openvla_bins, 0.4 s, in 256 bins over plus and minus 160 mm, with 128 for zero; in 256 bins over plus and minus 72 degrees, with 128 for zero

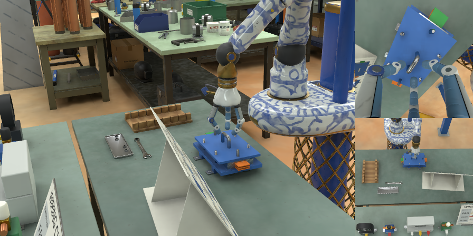R 163 36 1458, 3 93 37, 95 -15 29, 40, tips 0 -29 146, 24 14 147, -24 14 146. Base. Camera 703, -5 -93 -37

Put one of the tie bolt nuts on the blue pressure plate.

128 119 124 128 128 128 73 128 128 128 128 128 128 128 128 128 128 128 128
